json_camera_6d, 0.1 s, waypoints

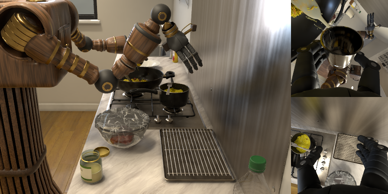R 179 -140 1215, 52 73 45, 27 36 -90, 93, tips 0 -56 145, 23 54 147, 0 55 147, -23 55 146. L -69 -232 1742, -8 49 -87, 59 -68 -43, 63, tips 0 42 145, 23 -36 147, 0 -39 146, -23 -38 147. Camera 647, 1 -93 -36
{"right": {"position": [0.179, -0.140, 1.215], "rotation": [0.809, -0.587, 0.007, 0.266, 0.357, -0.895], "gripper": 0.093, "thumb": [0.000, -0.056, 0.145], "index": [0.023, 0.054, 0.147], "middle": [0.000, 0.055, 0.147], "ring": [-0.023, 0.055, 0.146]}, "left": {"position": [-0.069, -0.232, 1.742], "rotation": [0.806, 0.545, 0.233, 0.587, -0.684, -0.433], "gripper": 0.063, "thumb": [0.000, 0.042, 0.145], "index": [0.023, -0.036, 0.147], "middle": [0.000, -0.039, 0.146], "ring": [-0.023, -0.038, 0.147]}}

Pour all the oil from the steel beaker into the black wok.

{"right": {"position": [0.179, -0.139, 1.216], "rotation": [0.814, -0.581, 0.004, 0.257, 0.354, -0.899], "gripper": 0.094, "thumb": [0.000, -0.057, 0.145], "index": [0.023, 0.055, 0.147], "middle": [0.000, 0.055, 0.147], "ring": [-0.023, 0.055, 0.146]}, "left": {"position": [-0.068, -0.231, 1.742], "rotation": [0.789, 0.564, 0.245, 0.611, -0.676, -0.412], "gripper": 0.048, "thumb": [0.000, 0.008, 0.135], "index": [0.023, -0.016, 0.143], "middle": [0.000, -0.017, 0.143], "ring": [-0.023, -0.016, 0.143]}}
